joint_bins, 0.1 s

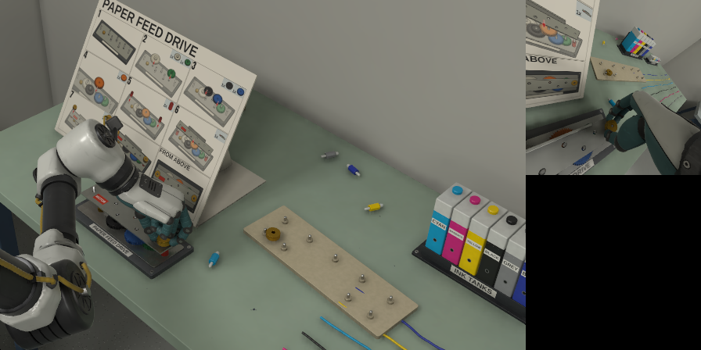R joints 17 21 73 -18 -99 99, 406 -503 55, -1 -2 -100, -32 -95 3, 16, tips 15 31 124, 24 60 125, 5 63 125, -10 43 56, -22 42 51. Torso joints 444. Base. Camera -628 -332 1042, 74 -24 -63, -28 -96 5

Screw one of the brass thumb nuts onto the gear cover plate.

133 127 120 128 123 138 2 128 128 128 128 128 128 128 128 128 128 128 128 128 128 128 128 128 128 128
